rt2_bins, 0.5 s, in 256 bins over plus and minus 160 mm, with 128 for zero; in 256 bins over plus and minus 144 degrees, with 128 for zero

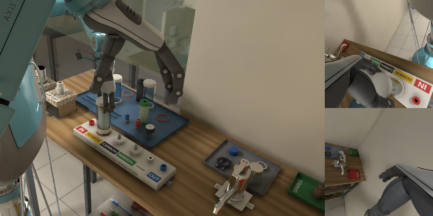R 418 -302 544, 0 0 -100, 100 -1 0, 96, tips 15 -12 123, 21 106 124, 4 106 125. L 298 253 168, -13 23 -97, -44 86 26, 65, tips 16 -6 124, 24 -86 125, 6 -87 126. Base. Camera 425 -706 771, 8 84 -53, 99 -3 10

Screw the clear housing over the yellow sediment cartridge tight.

0 128 128 128 128 128 128 0 128 128 128 128 128 128 128 128 128 128 129 126 133 131 182 82 128 127 128 128 128 128 128 128 128 128 128 128
